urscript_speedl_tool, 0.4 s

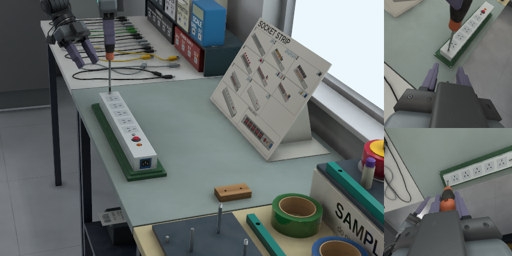R -209 556 1684, 6 100 1, 20 -1 -98, 32. L -284 654 1745, 54 71 -46, -65 0 -76, 46. Base. Camera 786, 2 44 90, 100 -5 0

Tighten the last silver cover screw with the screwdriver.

speedl(in_tool([-0.001, 0.000, 0.014, 0.01, 0.00, -0.13]), a=5) # right
rq_move(255) # right
speedl(in_tool([0.000, 0.000, 0.000, 0.00, 0.00, 0.00]), a=5) # left
rq_move(131) # left
set_base([0.000, 0.000, 0.000])
